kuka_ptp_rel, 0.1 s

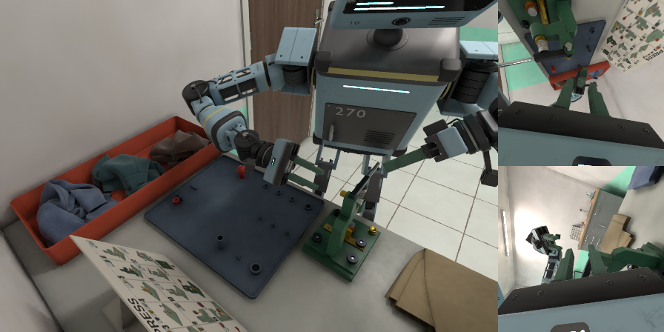R joints 84 66 -72 125 -6 11 -41, 469 -104 260, 36 93 0, 46 -18 -87, 28. L joints 118 46 -75 115 111 -55 -56, 460 43 328, 9 -78 -63, 81 -31 50, 28. Torso joints 410. Base. Camera 961 -68 701, -71 -29 -64, -34 94 -5

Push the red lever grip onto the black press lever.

R: PTP_REL {A1 0.10, A2 -0.06, A3 -0.10, A4 -0.01, A5 -0.04, A6 -0.06, A7 0.05}
L: PTP_REL {A1 -0.04, A2 0.06, A3 0.02, A4 -0.02, A5 0.05, A6 -0.01, A7 -0.09}
SET_base({forward -1.3, left -5.0, turn_left 0.28})
